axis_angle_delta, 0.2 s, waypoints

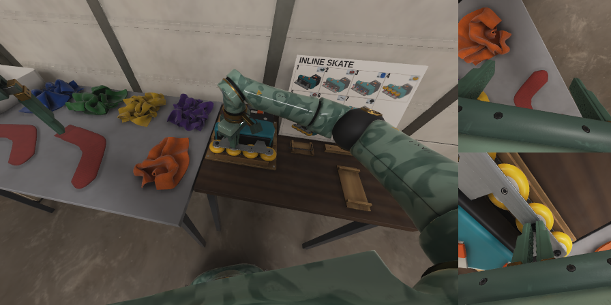R 525 -89 880, 1 -1 -100, -72 69 -1, 6. L 398 320 1108, 0 0 -100, -45 89 0, 110. Base. Camera 159 -12 1316, 60 -10 -80, -16 -99 0

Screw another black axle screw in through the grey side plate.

right position: 0.0 0.0 -0.2; rotation: -0.34 0.77 -0.54 0.2; gripper: 0.0
left position: 0.0 0.0 0.0
base: 0.0 0.0 0.0
